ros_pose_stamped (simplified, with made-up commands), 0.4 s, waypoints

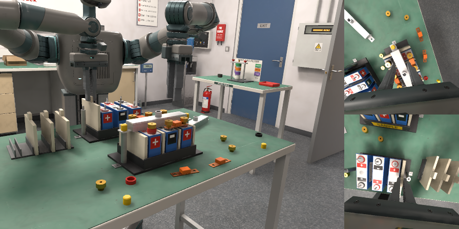R 396 -75 153, 0 0 -100, 21 -98 0, 9. L 665 140 203, 0 -1 -100, 100 -5 0, 41. Base. Camera 1440 -287 378, -85 46 -26, 47 88 5
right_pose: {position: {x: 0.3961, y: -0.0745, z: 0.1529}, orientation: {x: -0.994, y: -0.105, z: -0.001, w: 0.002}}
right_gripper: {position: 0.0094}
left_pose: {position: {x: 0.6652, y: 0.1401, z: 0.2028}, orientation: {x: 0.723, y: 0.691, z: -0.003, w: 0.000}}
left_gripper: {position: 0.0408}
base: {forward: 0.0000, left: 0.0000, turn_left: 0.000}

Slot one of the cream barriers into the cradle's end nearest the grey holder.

right_pose: {position: {x: 0.3955, y: -0.0747, z: 0.1404}, orientation: {x: -0.994, y: -0.105, z: -0.001, w: 0.002}}
right_gripper: {position: 0.0000}
left_pose: {position: {x: 0.6653, y: 0.1402, z: 0.2029}, orientation: {x: 0.723, y: 0.691, z: -0.003, w: 0.000}}
